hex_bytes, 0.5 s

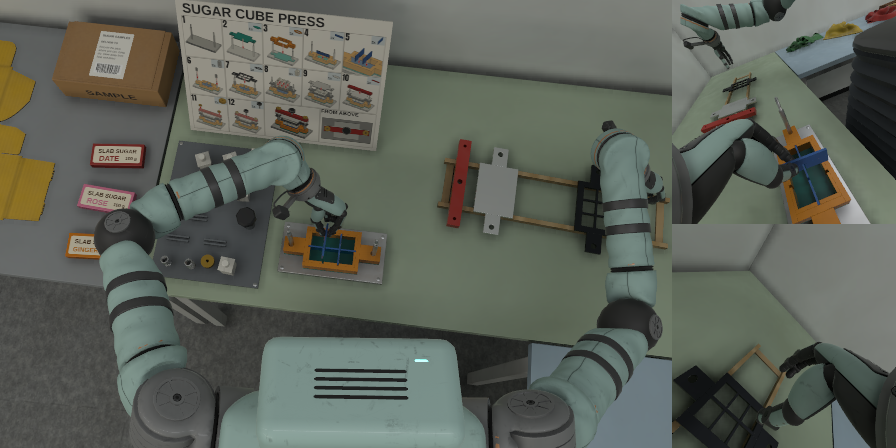R 577 1115 407, 0 100 0, 98 0 -19, 54, tips 13 6 105, 18 72 106, 4 73 105. L -18 1133 333, -11 91 -41, -99 -13 -3, 0, tips 13 -32 103, 15 -43 105, 6 -38 52. Base. Camera 1234, 0 96 29, 100 0 0

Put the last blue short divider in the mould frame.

8008008008008008005598008008008008008008008008007507C8993800800800FE5800800800800800800800800800800800800
